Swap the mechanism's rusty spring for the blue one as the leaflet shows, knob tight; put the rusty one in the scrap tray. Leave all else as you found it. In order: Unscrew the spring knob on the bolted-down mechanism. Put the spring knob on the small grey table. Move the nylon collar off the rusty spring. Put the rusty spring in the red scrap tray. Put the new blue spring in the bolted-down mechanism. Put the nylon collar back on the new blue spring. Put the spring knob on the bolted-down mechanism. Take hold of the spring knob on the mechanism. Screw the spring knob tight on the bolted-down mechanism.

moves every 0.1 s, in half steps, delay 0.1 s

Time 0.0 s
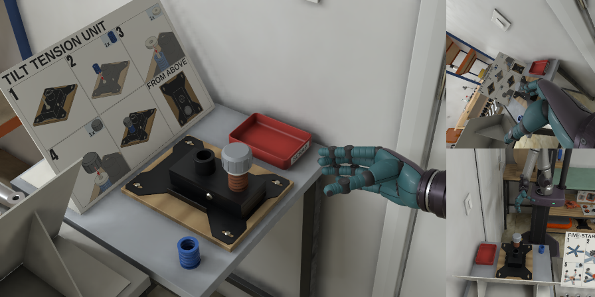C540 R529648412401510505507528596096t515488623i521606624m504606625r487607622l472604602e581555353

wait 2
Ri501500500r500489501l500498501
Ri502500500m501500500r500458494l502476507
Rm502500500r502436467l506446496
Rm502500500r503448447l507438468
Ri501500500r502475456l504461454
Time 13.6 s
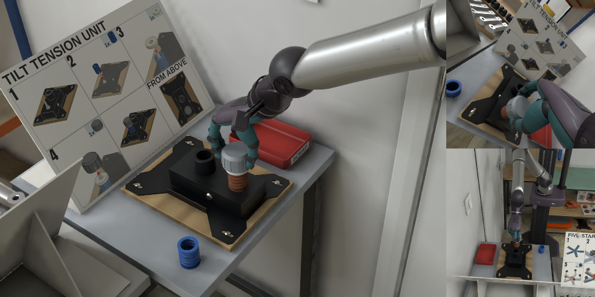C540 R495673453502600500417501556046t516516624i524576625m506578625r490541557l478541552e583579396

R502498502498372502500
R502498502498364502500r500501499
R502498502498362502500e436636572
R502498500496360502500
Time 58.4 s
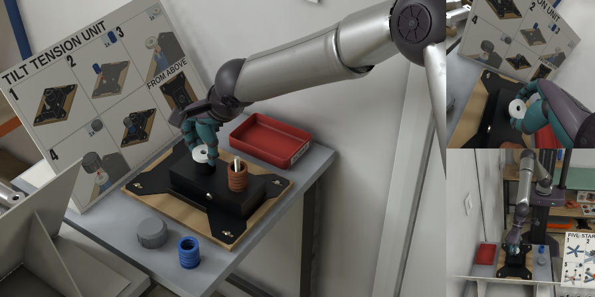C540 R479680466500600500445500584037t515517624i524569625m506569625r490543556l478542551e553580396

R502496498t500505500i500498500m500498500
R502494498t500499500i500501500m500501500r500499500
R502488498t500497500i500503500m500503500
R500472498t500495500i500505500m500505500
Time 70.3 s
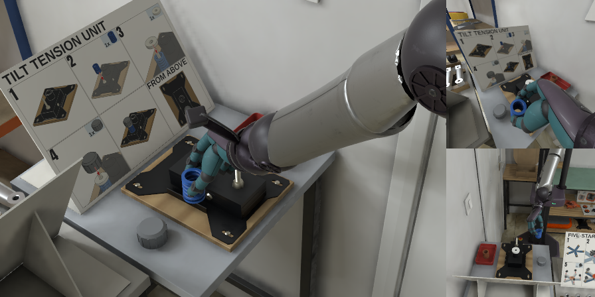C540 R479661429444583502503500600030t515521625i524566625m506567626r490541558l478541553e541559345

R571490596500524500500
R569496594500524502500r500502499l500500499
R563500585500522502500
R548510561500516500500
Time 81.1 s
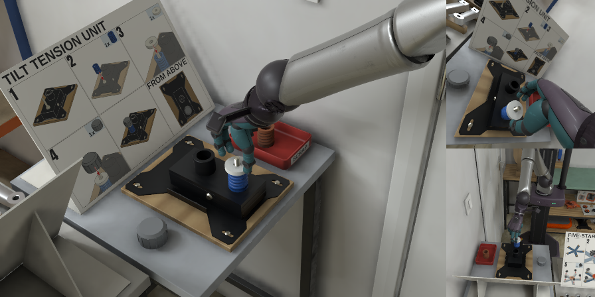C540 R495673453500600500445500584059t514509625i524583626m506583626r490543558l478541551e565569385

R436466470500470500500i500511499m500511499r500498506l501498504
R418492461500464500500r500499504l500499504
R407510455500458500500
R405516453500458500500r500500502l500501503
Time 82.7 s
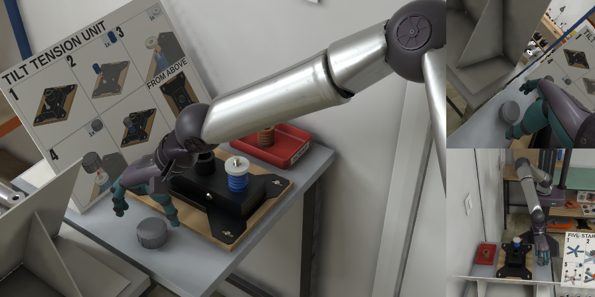C540 R455689435500600500407500536089t515495625i524599625m506599625r490540566l479539560e554592406

R502522498t500505500i499492501m500494500
R502546498t500511500i499486501m500488500
R502560498t500511500m500488500
R502552498t500510500i500490500m500488500
R502532498t500510500i500490500m500488500
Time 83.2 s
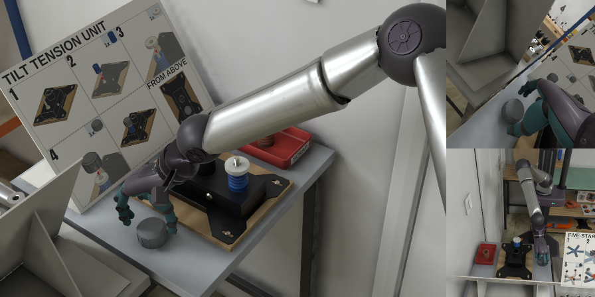C540 R455695434500600500407500536069t515504625i523587626m506589625r490540566l479539560e552594406

Rt500510500i500490500m500488500
Rt500509500i500489500m500489500
Rt500504500i500494500m500498500
R502500500t500503499i500498499m500499499
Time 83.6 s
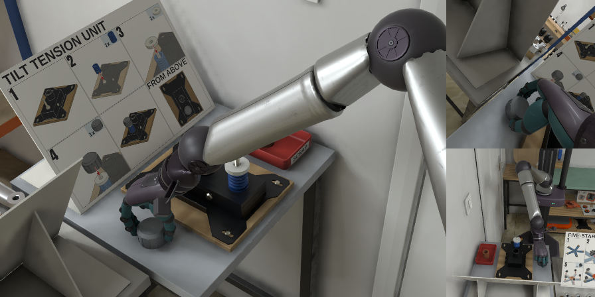C540 R455700434500600500407500536049t515513625i524576626m506576626r490540566l479539560e550595407

R502496500t501512498i499495498m500495498r500500498l500501498
R502474500t501521497i499491498m500491498r500500497l500500497e514496501
R502446500t501522496i499490498m500490497l501500497e524486497
R502412498t501523496i499487498m500488497r500500497l501500497e535472490
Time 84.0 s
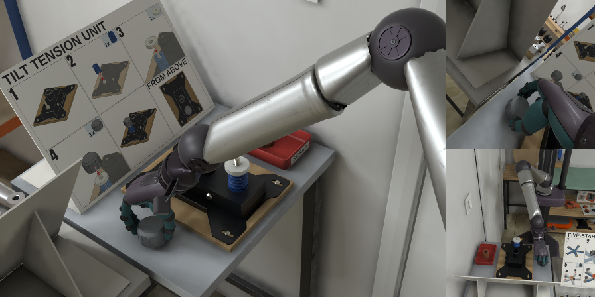C540 R455698434500600500407500536047t516514624i524575625m506576625r490540564l479539557e550595407

R504388500r500500497e543466488
R510374503500492500500l500500498
R521374509500482500500t501522496r500500497l500500498
R537398516500470500500
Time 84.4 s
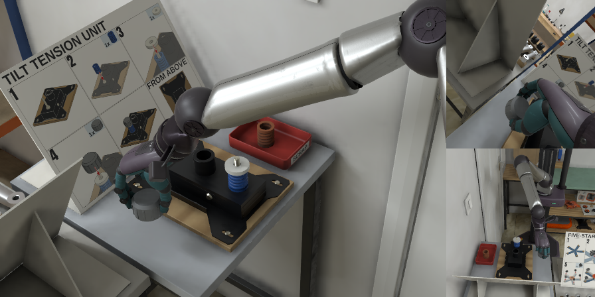C540 R455679435500600500406500534046t516514624i524575625m506576625r491540561l479539555e558589405

R547426519500460500500r500501497l500501498
R553454523500456500500
R555470523498452500500
R555482525498452500500r499501498l500501499
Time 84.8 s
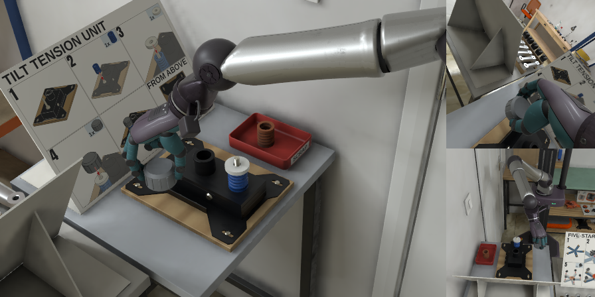C540 R464666439500600501400500508046t516514624i524575625m506576625r491541558l479540552e574596410

R555490523498452500500
R555496523500454500500
R555498523500454500500r500502499l500501499
R553498523500454500500e515554521
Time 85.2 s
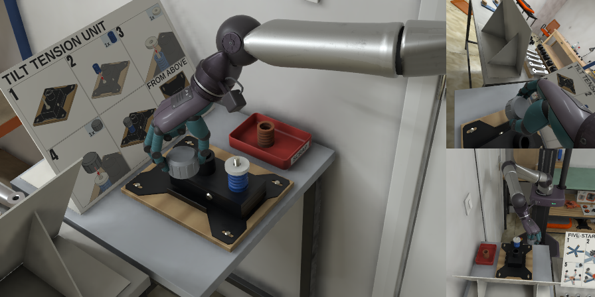C540 R473665442500600500401500483046t516514624i524575625m507576625r490541556l478541552e579603414

R553498523500454500500e507552520
R553498523500452498500
R555496523500452498500
R553496521500452498500
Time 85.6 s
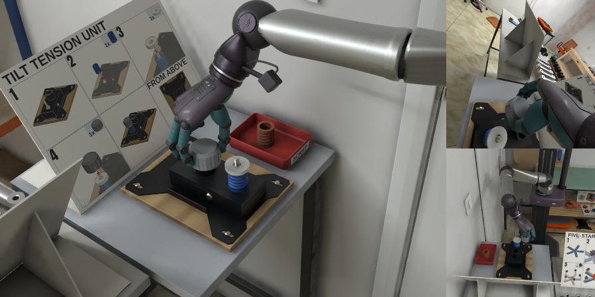C540 R482664447500600500410500456046t516514624i524575625m507576625r490543556l478542551e582612417

R553498521500454500500
R549498519500456500500
R545500520500460500500
R535510514500470498500
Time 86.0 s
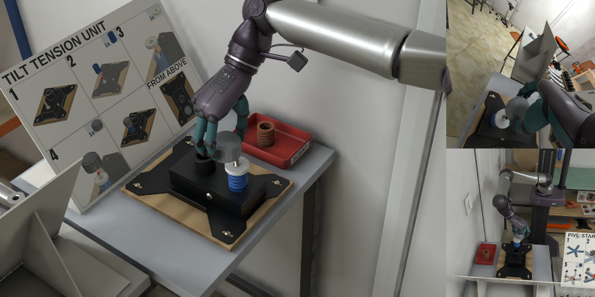C540 R491664451499600500426499433046t516514624i524575625m507576625r490543556l478542551e580616419

R523520509500482498500
R512518501500490498500
hold
R502500498
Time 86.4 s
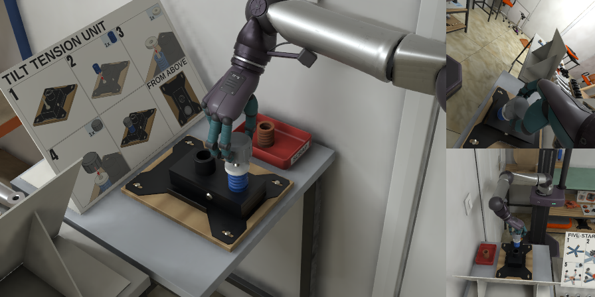C540 R495667453500600500434500425046t516514624i524575625m506576625r490543556l478542551e578619420

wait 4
R500498496
hold
hold
hold
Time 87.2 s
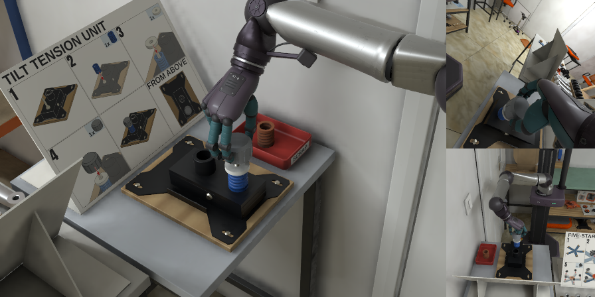C540 R495667453500600500434500425046t516514624i524575625m506576625r490543556l478542551e578619420

hold
R500502498
R500506498
R500510498
R500510498
R502510498
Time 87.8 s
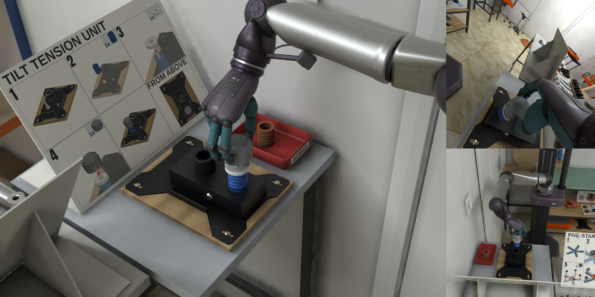C540 R495668453500600500434500425046t516514624i524575625m506576625r490543556l478542551e578619420

R502510498
R502510498
R500510498
R500510498
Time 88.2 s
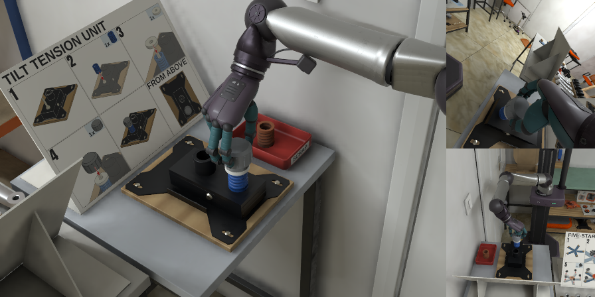C540 R495670453500600500434500425046t515514624i524575625m506576625r490543556l478542551e578620420

R502510498
R502506498e502510502
R502498498e498500500
hold
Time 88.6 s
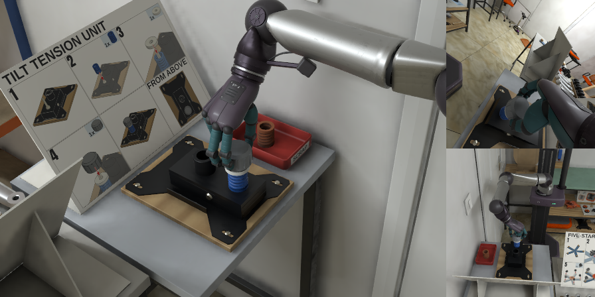C540 R495671452500600500434500425046t515514624i524575625m507576625r490543556l478542551e579621420

hold
hold
hold
hold
R502498498500522500500
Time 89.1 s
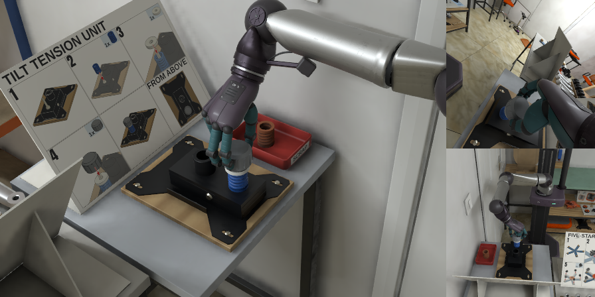C540 R495671452500600500434500425046t515514624i524575625m507576625r490543556l478542551e578621420

R502498498500548500500
R502498500502586500500
R500498500502614500500e596436463
R502498500502632500500
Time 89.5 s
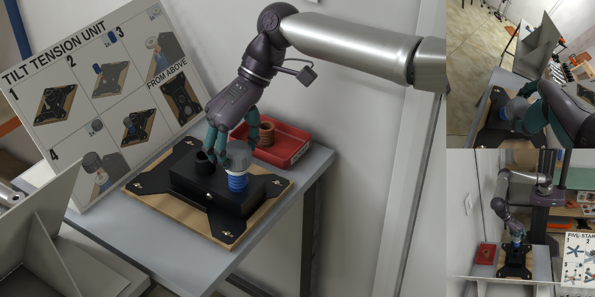C540 R495671453501600500413501450046t515514624i524575625m507576625r490543556l478542551e586617419

R502500500500636502500t503522496m499488497
R502500498500632502500
R502502498502626502500
R504502496502616500500
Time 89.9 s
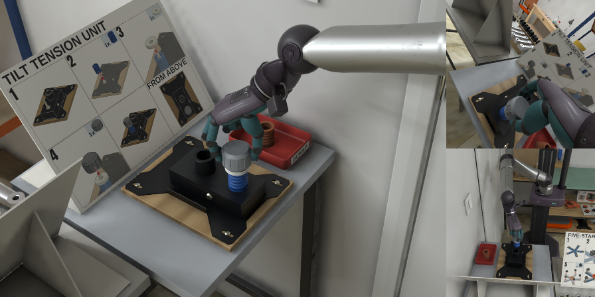C540 R494671453501600499404501527046t515514624i524575625m506576625r490543556l478542551e595597408

R504500496502604500500
R504500496500596500500
R506500496500592502500e348428394
R506498496502592500500
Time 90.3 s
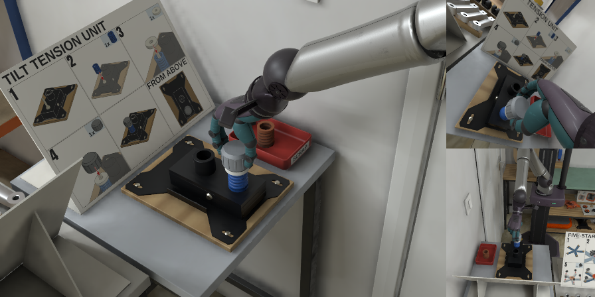C540 R495672453500600499438501578046t515515624i524575625m506576625r490543556l478542551e573571389

R506498496502590500500
R504498496502600498500e391496448
R504498496500616500500
R504498496500630500500
